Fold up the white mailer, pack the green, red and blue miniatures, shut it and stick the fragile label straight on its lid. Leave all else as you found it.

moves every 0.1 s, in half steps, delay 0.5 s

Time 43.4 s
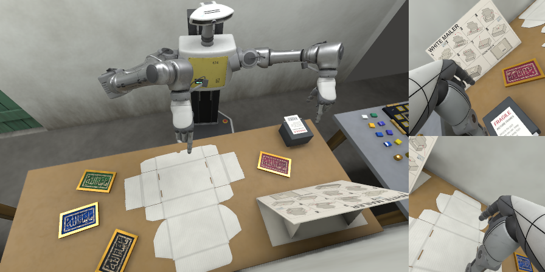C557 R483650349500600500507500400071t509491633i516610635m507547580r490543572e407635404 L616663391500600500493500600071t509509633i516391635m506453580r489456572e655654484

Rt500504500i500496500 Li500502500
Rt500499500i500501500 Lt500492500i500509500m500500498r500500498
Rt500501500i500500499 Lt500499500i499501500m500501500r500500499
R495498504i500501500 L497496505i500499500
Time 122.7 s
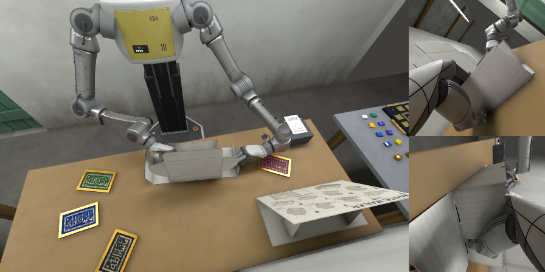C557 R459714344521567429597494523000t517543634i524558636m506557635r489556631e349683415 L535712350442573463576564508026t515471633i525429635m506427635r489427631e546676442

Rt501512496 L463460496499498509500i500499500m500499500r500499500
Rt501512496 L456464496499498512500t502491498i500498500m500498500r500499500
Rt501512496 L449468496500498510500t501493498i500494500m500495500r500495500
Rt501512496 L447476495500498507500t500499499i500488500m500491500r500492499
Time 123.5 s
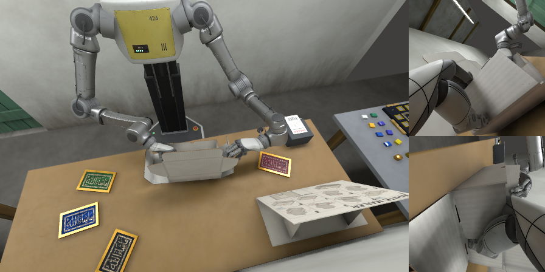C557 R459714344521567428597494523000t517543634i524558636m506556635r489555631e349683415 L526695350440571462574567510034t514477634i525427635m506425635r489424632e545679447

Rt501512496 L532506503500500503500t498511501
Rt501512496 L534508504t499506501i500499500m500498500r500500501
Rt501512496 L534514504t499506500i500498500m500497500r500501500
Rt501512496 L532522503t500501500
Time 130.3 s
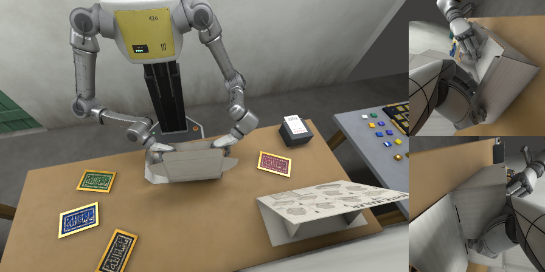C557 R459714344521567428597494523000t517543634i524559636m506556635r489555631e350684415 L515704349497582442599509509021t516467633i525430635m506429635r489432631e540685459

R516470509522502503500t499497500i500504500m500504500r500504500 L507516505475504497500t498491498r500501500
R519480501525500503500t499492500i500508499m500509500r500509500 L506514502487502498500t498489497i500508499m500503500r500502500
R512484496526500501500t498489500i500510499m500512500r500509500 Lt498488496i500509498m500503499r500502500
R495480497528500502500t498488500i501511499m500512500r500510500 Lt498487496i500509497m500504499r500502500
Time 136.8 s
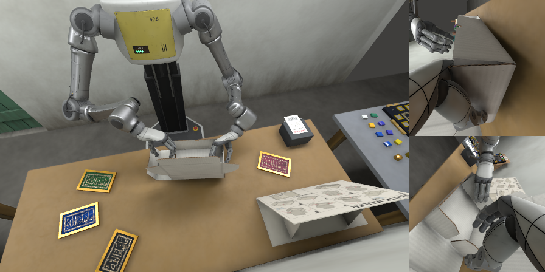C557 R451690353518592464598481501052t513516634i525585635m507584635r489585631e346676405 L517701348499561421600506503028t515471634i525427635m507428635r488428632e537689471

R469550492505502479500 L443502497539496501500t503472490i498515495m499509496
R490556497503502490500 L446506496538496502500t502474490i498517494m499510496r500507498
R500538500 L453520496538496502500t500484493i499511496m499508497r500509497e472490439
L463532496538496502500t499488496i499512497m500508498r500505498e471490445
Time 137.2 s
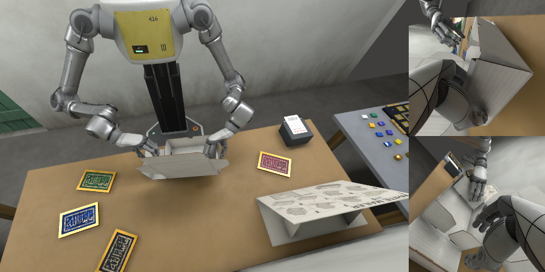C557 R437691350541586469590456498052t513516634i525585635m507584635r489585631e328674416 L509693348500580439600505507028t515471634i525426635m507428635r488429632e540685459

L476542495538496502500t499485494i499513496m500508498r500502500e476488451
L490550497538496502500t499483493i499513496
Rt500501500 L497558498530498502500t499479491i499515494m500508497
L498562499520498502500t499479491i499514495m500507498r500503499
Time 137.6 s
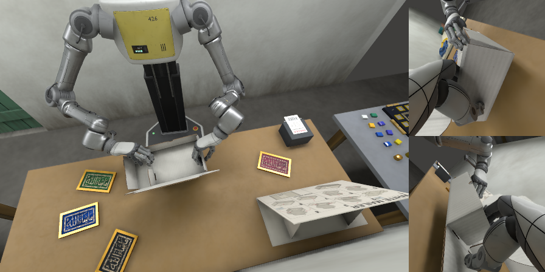C557 R431701348553580471583444495052t513516634i525585635m507584635r489585631e321672422 L497695348501594465599503512004t518454630i524434633m506434633r488434631e537682444

L502562501512498501500t499479491
L502556504t502479491i498511496m500505500
L502556504t502476489i498512496m500506499
Lt502476489
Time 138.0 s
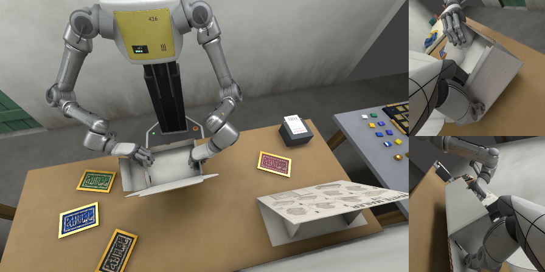C557 R431701348552580471583444495052t513517634i525585635m507584635r489585631e321673422 L493706347501600493599501515004t518457631i524436634m506437632r488437631e532680434

Lt502476489
Lt502476489
R501496498 L500526503t501482493i499510497m499505499r500501500
R501474498 L502512501t500494498i500503499m500502500
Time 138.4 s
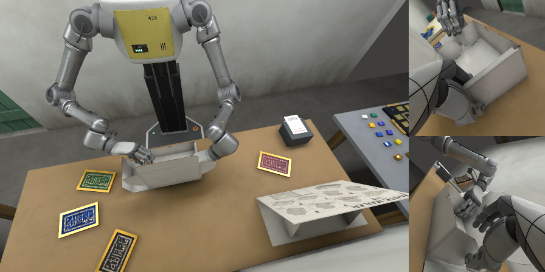C557 R431701349552580471583444496051t513517634i525585635m507584635r489585631e322672422 L492714347500600499599500516003t518457631i524437633m507437633r488438630e530679432

R498452496 L502496501t500501500i500499500m500499500r500499500
R483442486499494504500 L500494503
R465442473498488506500 Lr500499500
R445464461500484507500e474440454 Lt500500499i500499500m500499500r500499500
R434490451501482508500 Lt500502500i500497500m500497500r500497500
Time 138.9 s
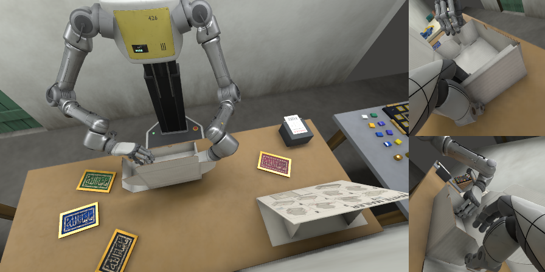C557 R431701348552580471583444496051t513517634i525585635m507584635r489585631e322673422 L492715347500600500599501516003t518456631i524437633m507437633r488437630e530680432

R432500447500482510500 Lt498509501i500491501m500492500r500491500
R435500446500482510500 L502498501t497517502i500485501m500487501r500489501
R444500455501484508500 Lt496521502i500483501m500484501r500488501
R455500466500488507500 L502494501t498512501i500490500m499486500r500492501
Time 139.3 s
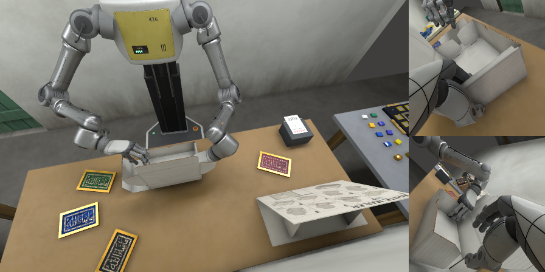C557 R427690344551581473584446499051t513517634i525585635m507584635r489585631e317665417 L492714347500600501599500516007t517459632i524435634m507435634r488436630e531680432

R476498483499494504500 L500470503t499504500i500498500m499493500
R492498497500498503500 L500444503t500499500i500503500m500501500r501497500
L502422504500494500500i500502501e503488482
L499410502500486500500i500499500
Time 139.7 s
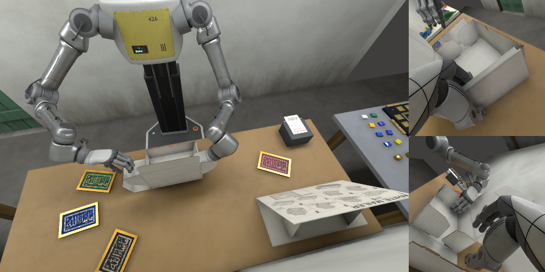C557 R413690333549585480587452511051t513517634i525585635m507584635r489585631e315657408 L492714347500600500599500516024t516467633i524426635m507427634r488428631e531680432

L480418498500480500500t500497500i500501500m500499500r500501500
L459438493500478500500t501491499i500504499m500501500
L441470490502478501500t501486498i500508499m500502500r500502500
L436496489500480500500t501485497i500508499m500504500r500502500
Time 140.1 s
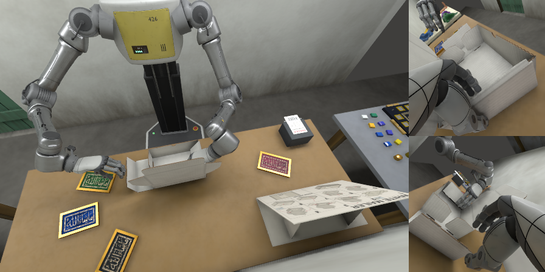C557 R406690328548586483588454516051t513517634i525585635m507584635r489585631e316654405 L492708347500600500599500516047t514480634i524417635m506415635r488420632e532678431

L460504494t499506501i500499501m500502501r500499500
L487500501t498512502
R503498502 L500498503499500502500
L503500502
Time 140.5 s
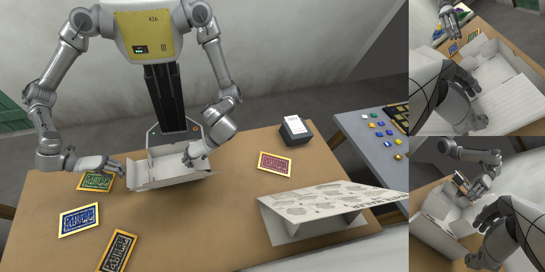C557 R406690328547586483588455516051t513517634i525585635m507584635r489585631e316654405 L488691347500600500596500529042t514476634i524419635m507417635r489420631e530677427

Lt500501500
hold
R499498504 L503500502
hold
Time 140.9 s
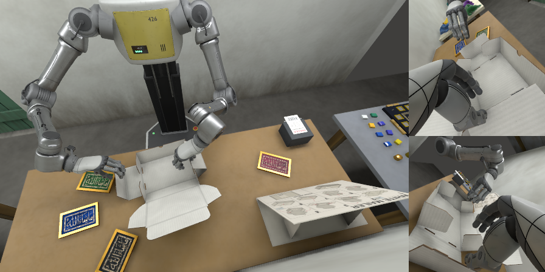C557 R406690328548586483588455516051t513517634i525585635m507584635r489585631e316654405 L479690345501600500593499538036t515473634i525422635m507421635r489420631e525678426

hold
hold
R515480503493496510500t500503500i500497500m500497500r500497500 L497480508500494500500t500503500i500497500m500497500r500497500
R532464503487492518500t501506500i500493500m500493500r500493500 L492464514500488500500t499506500i500493500m500493500r500494500e488502496
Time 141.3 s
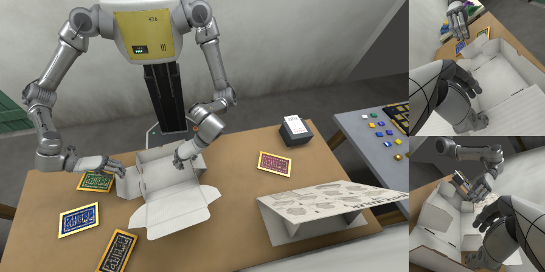C557 R406690328547586483588455516051t513517634i525585635m507584635r489585631e317654405 L479691345500600500593500538041t514478634i524421636m507420636r489419631e525679426

R549470503485490524500t502510500i500490500m500490500r500490500 L485470524501478498500t498509500i500490500m500490500r500491500
R562490502485490524500t502511500i500489500m500489500r500489500 L480486532503468500500t498511500i500489500m500489500r500490500
R568500501484490523500t502510500i500490500m500495500 L477496535503464500500t498511500i500489500m500489500r500489500
R566506500484490523500t500502500i500496500m500495500r500495500 L475500536501464498500t498512500i500489500m500489500r500489500
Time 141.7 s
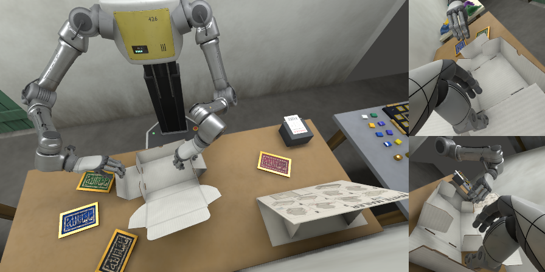C557 R406690329547586483588455516051t513517634i525585635m507584635r489585631e316654405 L479691345500600500593500538041t514478634i524421636m507421636r489419631e525679426

R553522501485490521500t500502500i500497500m500496500r500496500 L475502536501466498500t498511500i500489500m500489500r500489500
R538540502486492520500t500499500i500499500m500499500 L475502536501466498500t498511500i500489500m500489500r500489500e480520528
R522546501t500507498i500496499m500499499 L473500538501464498500t498511499m500489499r500490500e493514524
R507542500496498502500t500501500i500499500m500499500 L473500538501464498500t499509499i500494500m500490500r500491500e488514521
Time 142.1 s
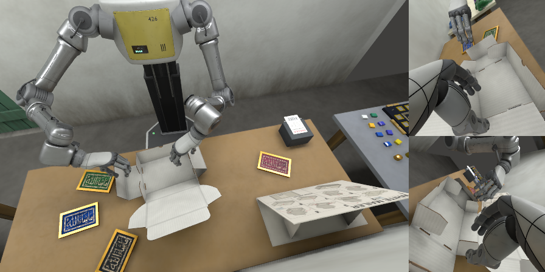C557 R415685328534591477592472526032t515526634i525575635m507575635r489576631e320649397 L476685349500600501585499553059t512486634i525411636m507411636r489411631e521681429

R502532494t500502500i500499500 L475502536501464498500t499506499i500495500r500493500e487512518
R503524490t500507498i500497499m500497499 L475504536503464500500i500495499m500497500e495508514
R508518486t500500501i500501500m500499500 L476508534503466500500e501504513
R509516487t500503500i500499500m500499500 L477516533501466498500e498506513
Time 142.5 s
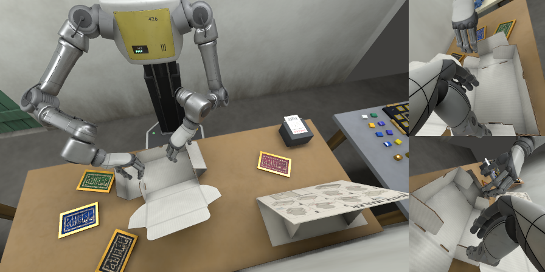C557 R426691327521593469593490535023t515530634i525569635m507569635r489570631e329649390 L471686357501600502568498574088t510501634i525397636m507397636r489397632e516687436

R508516486t499495502i500503501m500501501 L480524528501464498500e487510518
R506516487t500501500i500499500m500499500r499498500 L484530523503464500500e484512518
R505508493t500508498i500496499m500497499r499494500 L487536518503468500500e486510520
Rt500502500i500498500m500497500r500497500 L494542513501472498500e496508519
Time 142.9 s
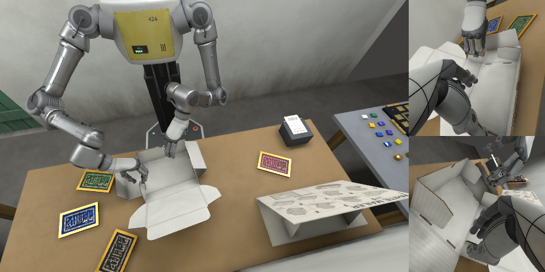C557 R427699326521592468593492536018t516534633i525567635m507568635r489569631e332652390 L465686364501600503544497590104t509510633i525389635m507387636r489387632e514690441

Rt500503501i500497501m500496501r500495500 L498546506500484500500e508506520
Ri500498501m500496501r500495500 L502548504
Rt500503500i500496500m500495500 L502550504500500500500
Rt501505500i500494500m500494500r500495500 L500550503
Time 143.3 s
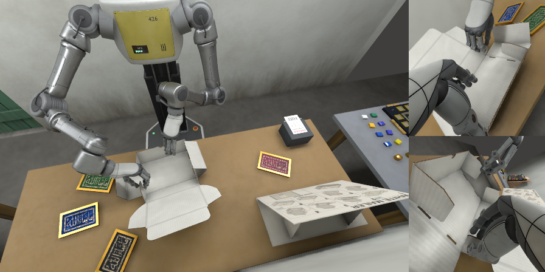C557 R429703322521592468593492536018t516534634i525568635m507568635r489569631e336653389 L460691370501600505518495598104t509510633i525387635m507387635r489386632e512692445

R500498503t501505500i500495500m500494500r500495500 L500548503
Ri500495500m500495500 L502542501
Rt500502499i500498499m500498499r500499499 L502526501
Rt501511496i499495498m500497498r500497499
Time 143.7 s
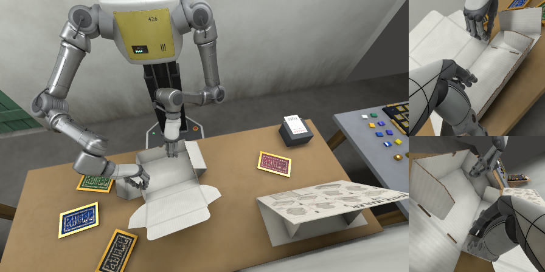C557 R429703322521592468593492536010t516538635i525564636m507563636r488563632e336653389 L459702372500600506505494600104t509510633i525387635m507387635r489386632e512694450

Rt502519492i498492496m500496497
Rt502522491i498490496m499494497r500497499 L500498503
Rt502520492m499494497r501496498
Rt502520492i498489496m499493497
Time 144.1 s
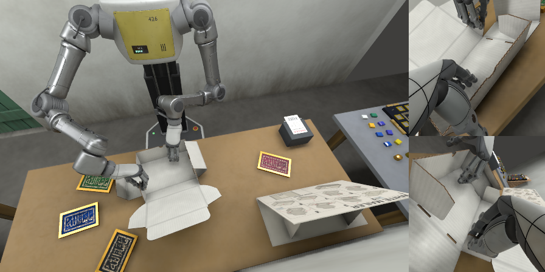C557 R429703322521592468593492536001t517541635i525558636m507558636r488558632e336653389 L459712372500600506505494600104t509510633i525387635m507387635r489386632e513695455

Rt502520492
Rt502520492m500494497r500498499
Rt502520492 L498496489503502500500
Rt502520492 L492494467508504499500
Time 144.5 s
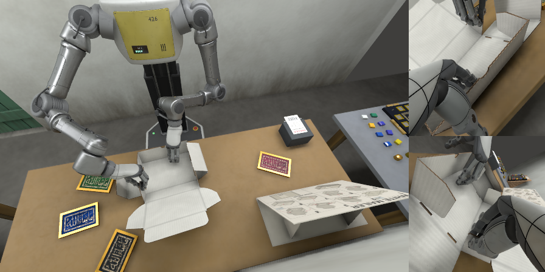C557 R429703322521592468593492536000t517543634i524557635m507557635r488557632e336653389 L459713371500600506505494600104t509510633i525387635m507387635r489386632e514695456

Rt501520492 L488492452513506499500
Rt501520492 L487490446513506499500e494474422
Rt501520492 L485488448513506499500e509464415
Rt501520492 L488488447513506499500e506462419
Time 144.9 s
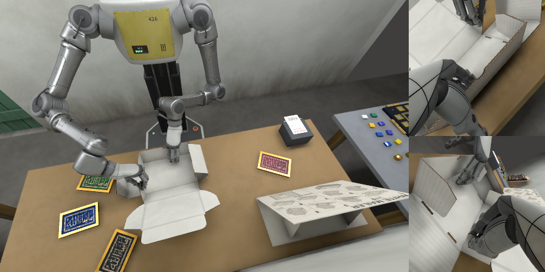C557 R429703322521592468593492536000t517543634i524557635m506557635r489556631e336653389 L459713372500600505505495600104t509510633i525387635m507387635r489386632e514695456

Rt501520492 L491498461510504500500e497474446
Rt501520492 L494514484
R501500513494500498500t501520492i498488494 L498520499
R500508524483500496500t501520492 Lm500496500
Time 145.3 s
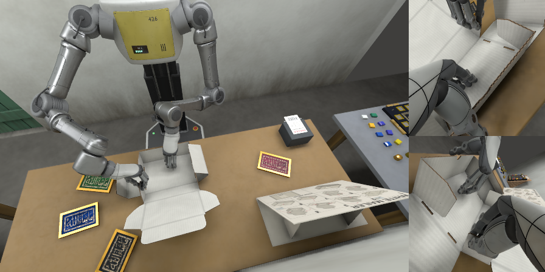C557 R429703322521592468593492536000t517543634i524557635m507557635r489556631e336653389 L457712362502599514509486599104t509510633i525387635m507387635r489386632e511691443

R498514530476500493500t501520492 L504518505t500498501m501494501
R498520533473500490500t501519492 Lt500497501m500493501
R498524533474500489500t501519492 Lm500491501
R497526532474498489500t501519492i499487495r499500500 Lm500490501
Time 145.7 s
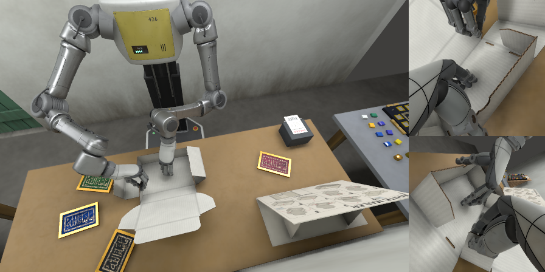C557 R429703322520592468593492535000t517543634i524558636m506556635r489556631e336653389 L455712354503598521512479597104t509512633i525387635m506391635r489386632e511686431

R498530528473498490500t500519493m500496498r500499500 Lt500497501m500488501
R499534526473500490500t500519492 Lm500486501
R499528522479500492500t500519492 Lm500485500
R501516513t500519492r500499500 Lm500484499
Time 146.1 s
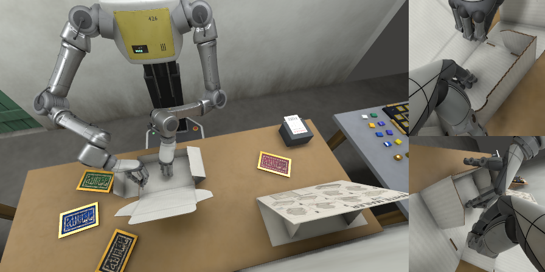C557 R428706326524585453593493536000t517544634i523559635m506556635r489555630e330659397 L454712354503598518512482598104t509512632i525387635m506393635r489386632e511686432

R503508507t500519492 Lm500483499
Rt500519492 Lt500499500m500481498
Rt500519492r500498499 Lm500480498
Rt500518493i498489495 Lt500501500m500479498
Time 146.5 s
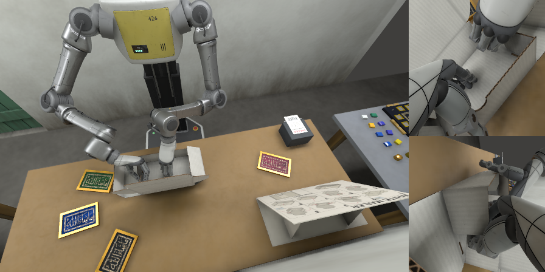C557 R428711330531571436592494538000t517543634i525559636m507556635r489555631e326668410 L454712354503598518512482598103t509509633i525387635m506393635r489386632e511686432

R504510505500500500500t500516494i498490496m499497499 Lm500478497
R504516505498500499500t499515495i499490496m499498499r500499500 Lm500477497
R501522506497498498500t499513495 Lm501476496
R499528504496498499500t499513496i499490496
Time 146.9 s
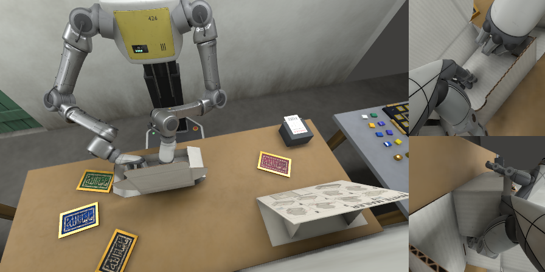C557 R427713331532567433592495538000t517543634i525559636m507556635r489554631e326670412 L454712354503598517512482598102t509509633i525387635m506393636r489386632e511686432

R499528504t501513496i498491497m500497499 L502518501507502500500t500501500m501478496
Rt501513496
R499526504494498498500t501513496i498491497
Rt501512496 L503516500m500486498
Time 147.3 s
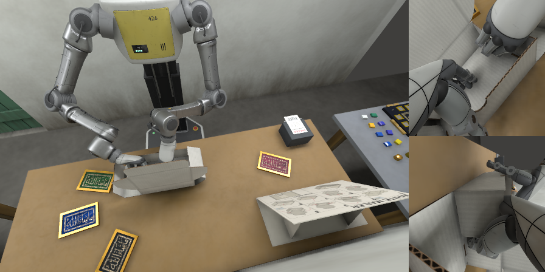C557 R428713331532566432592494538000t517543634i524559636m506556635r489554630e326670413 L454712354503598517512482598104t509510633i525387635m506392636r489386632e511686432

Rt501512496 Lm500489498
Rt501512496 L498496506510506500500m500492499
Rt501512496 L493472510510514500500m500496500
Rt501512496 L491446506507514500500m500507502
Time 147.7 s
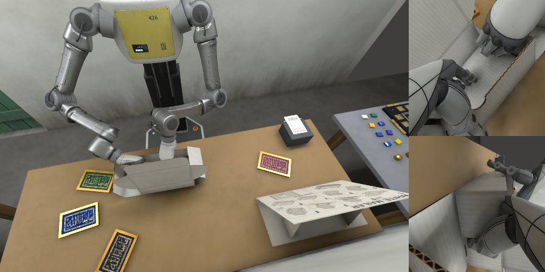C557 R428713331532567432592494538000t517543634i525560636m506556635r489554631e327670412 L454712354503599517513483598104t509510633i525387635m507383634r489386632e512686433

Rt501512496i499492497 L497430505503506500500m500514502
Rt501512496 L500416503m500513502e505472459
Rt501512496 L502408501499502502500t500497501i500501501m500509501r500501500e521458446
Rt501512496 L506420499491508506500t501496501i500504501m500508501r500504500e530468465
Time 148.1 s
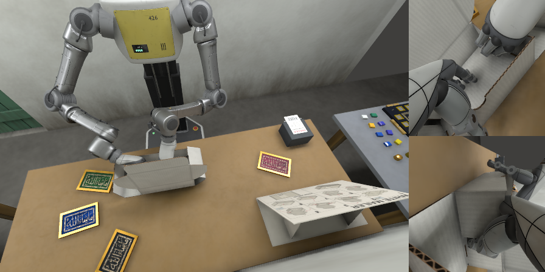C557 R428714331532567433592494538000t517543634i524560636m506556635r489554631e326670412 L454712355503598518514482597104t509510633i525387635m506372633r489386632e512686432

Rt501511496 L512442501483516510500t500492502i500503501m500503500e536488498
Rt501511496 L520458499478520514500t500499500m500500499r500499500e547500521
Rt501511496 L530470496475522514500t500500499i500501500m500501500r500501500
Rt501511496 L538480495475522514500t500497501i500503501
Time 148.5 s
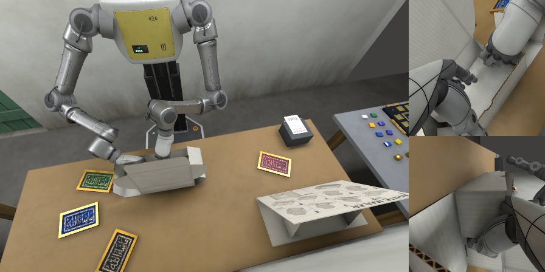C557 R428714331532567433592494538000t517543634i524560636m506556635r489554631e326670413 L453697356504598520520480596104t509511633i525387635m507384635r489386632e512682425

Rt501511496 L542488493475520514500t500501499i500498499m500501500r500499500
Rt501512496 L545496492475520514500t500501500i500500499m500501500r500501500
Rt501512496 L545500492474522513500
Rt501512496 L545500492474522513500
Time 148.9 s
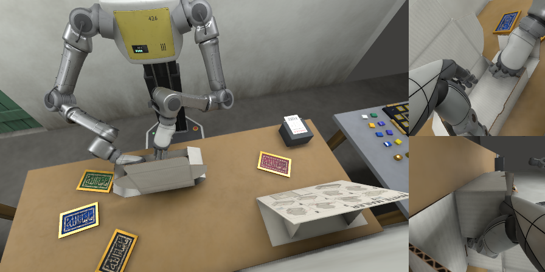C557 R428714331532567433592494538000t517543634i524560636m506556635r489554631e326670413 L455683355499600508531493595099t509505634i525390636m507389635r489390632e520678423

Rt501511496 L546500491475520514500
Rt501511496 L546500491474520516500
Rt501512496 L546502491474522516500
Rt501512496 L543502491475522514500
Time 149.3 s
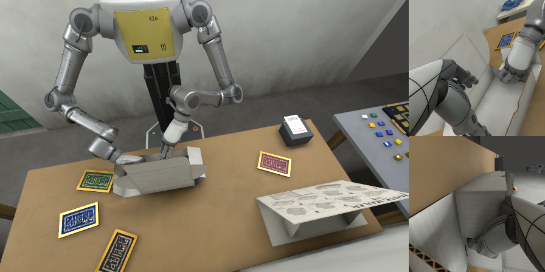C557 R428714331532567433592494538000t517543634i524560636m506556635r489554631e326670413 L463680353489599490546514588097t509505634i524393636m506390635r489389632e533679434

Rt501512497 L543500491475522514500
Rt501512497 L544500490475522514500
Rt501512496 L544502490475522514500
Rt501512496 L545506488475520514500e555440505
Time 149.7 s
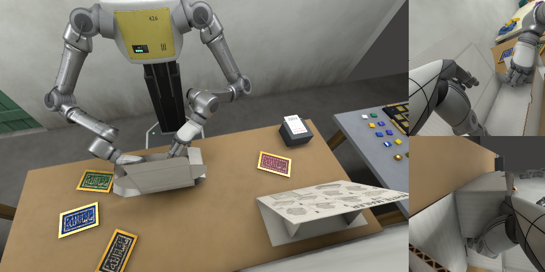C557 R428714331532567433592494538000t517543634i524560636m506556635r489554631e326670413 L473680350475593473557536574097t509506634i524396637m506391635r489391632e546678447

Rt501511496 L545510485475520514500e520476502
Rt501511496 L538518485475520514500
Rt501511496 L528526488475522514500
Rt501511496 L514538490477520511500
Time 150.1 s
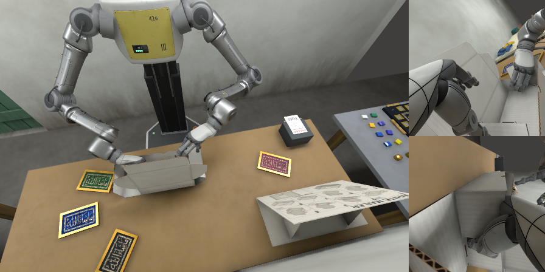C557 R428714331532567433592494538000t517543634i524560636m506556635r489554631e326670412 L482679348460583462563555555096t509506634i524396637m506391635r489391632e560669454

Rt501511496 L504552491481516509500
Rt501511496 L497558490490512507500
Rt501511496 L493558493
Rt501512496 L493540495
